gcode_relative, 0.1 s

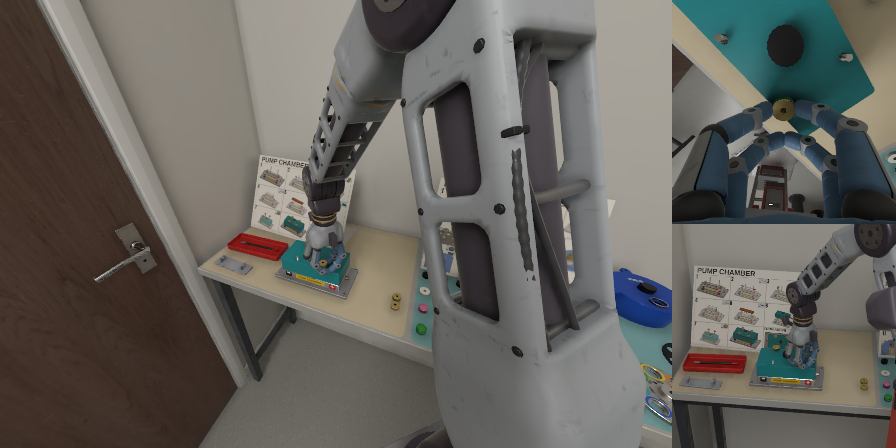R 749 42 100, 0 0 -100, 19 -98 0, 19, tips 18 -17 146, 18 18 146, -18 6 142, -18 -5 142. Base. Head -18 33. Camera 297 162 541, 80 -26 -54, -31 -95 0

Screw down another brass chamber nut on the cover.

G91 G1 X1.0 Y3.8 Z-0.3 A-0.1 B0.1 C-12.2 S3.9
M100 (thumb) -0.5 -1.1 0.2
M100 (index) 0.0 1.5 1.0
M100 (middle) 0.0 1.0 0.5
M100 (ring) 0.0 -1.0 0.5
